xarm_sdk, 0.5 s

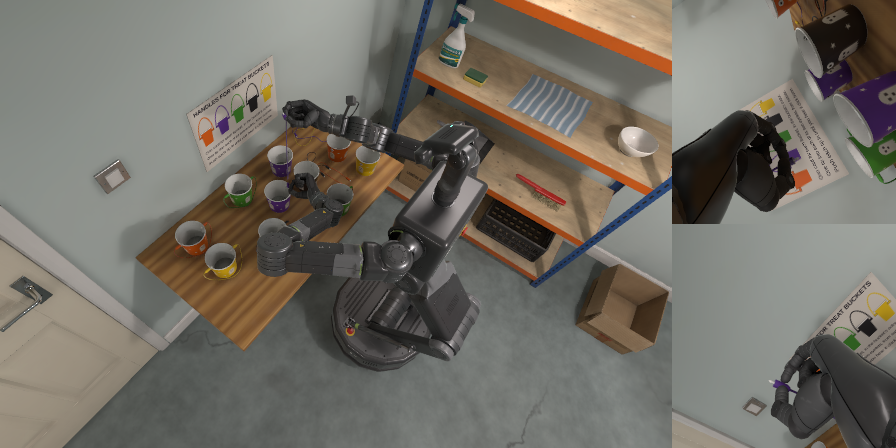R 501 119 1352, 50 87 0, 87 -50 0, 0, tips 18 35 107, 19 55 108, 6 46 62, -10 43 56, -22 41 51. L 505 112 1020, 91 37 -19, -37 93 0, 0, tips 18 -40 106, 20 -51 108, 6 -44 66, -10 -41 58, -21 -40 53. Base. Camera -79 730 2143, 26 -45 -85, -80 -60 7
right.set_servo_cartesian([501.2, 119.1, 1351.7, 104.6, -89.7, 135.4])
right.set_gripper_position(4)
right.move_thumb(18.1, 34.8, 107.0)
right.move_index(18.7, 55.0, 108.4)
right.move_middle(6.3, 45.5, 62.5)
right.move_ring(-10.2, 43.1, 55.9)
right.move_little(-22.2, 41.4, 51.2)
left.set_servo_cartesian([504.6, 112.2, 1019.8, -178.9, 79.3, -157.1])
left.set_gripper_position(0)
left.move_thumb(17.7, -39.8, 106.0)
left.move_index(20.3, -50.5, 107.7)
left.move_middle(6.1, -43.6, 65.7)
left.move_ring(-9.9, -40.7, 58.5)
left.move_little(-21.4, -40.3, 53.1)
base.move(0.0, 0.0, 0.0)

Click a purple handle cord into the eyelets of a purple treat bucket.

right.set_gripper_position(0)
right.move_thumb(19.6, 47.9, 99.9)
right.move_index(20.9, 43.5, 100.5)
right.move_middle(6.3, 45.1, 62.9)
right.move_ring(-10.4, 43.5, 56.2)
right.move_little(-21.7, 41.4, 51.7)
left.move_thumb(18.5, -43.8, 103.9)
left.move_index(20.0, -47.3, 106.0)
left.move_middle(6.0, -44.6, 64.6)
left.move_ring(-9.9, -41.6, 57.6)
left.move_little(-21.3, -41.1, 52.0)
base.move(0.1, -0.1, 0.0)
